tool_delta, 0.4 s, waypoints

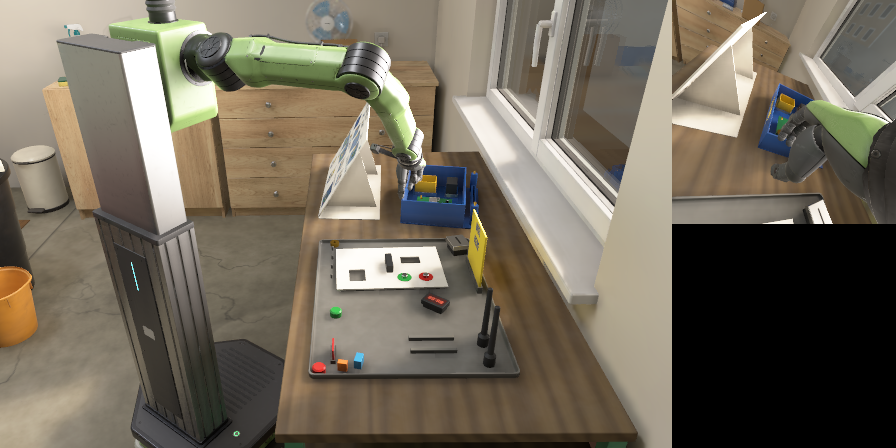R 175 667 1364, -7 99 11, 39 -7 92, 38, tips 14 20 124, 24 73 126, 6 73 125, -10 40 66. Base. Camera 825, -1 49 87, 100 2 0

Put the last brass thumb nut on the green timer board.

R601402575502483535501t500500500i500500500m500500500r500500500 B500500500
